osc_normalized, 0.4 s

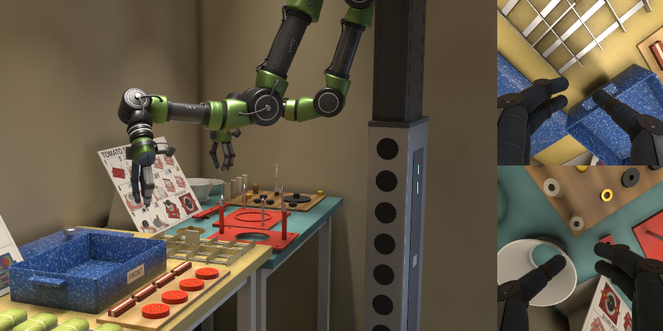R 576 -140 150, 0 0 -100, -93 38 0, 32, tips 0 -25 145, 12 24 147, -12 24 147. L 354 631 193, -1 0 -100, -79 61 0, 27, tips 0 23 145, 12 -21 147, -12 -21 147. Base. Camera -621 1938 536, 46 -88 -16, -89 -46 0

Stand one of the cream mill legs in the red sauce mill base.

[-0.002, -0.002, 0.001, 0.000, 0.000, 0.000, 0.50, 0.000, 0.000, 0.000, 0.000, 0.000, 0.000, 0.000, 0.000, 0.000, -0.003, -0.002, 0.002, 0.000, 0.000, 0.000, 0.57, 0.000, 0.000, 0.000, 0.000, 0.000, 0.000, 0.000, 0.000, 0.000, 0.030, -0.017, -0.091]
